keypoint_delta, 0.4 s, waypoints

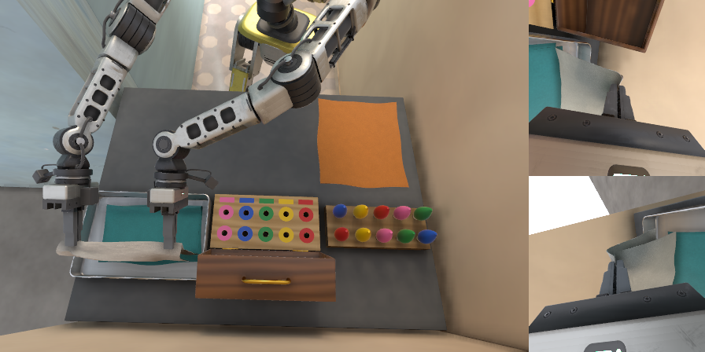R -394 624 98, -2 41 -91, 1 91 41, 2. L -188 624 93, -3 41 -91, -1 -91 -41, 2. Base. Camera 1561, 2 93 37, 100 -2 0

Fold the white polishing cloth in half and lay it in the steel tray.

R501503515500530512500520513 L501502514501531514501521514 B500500500
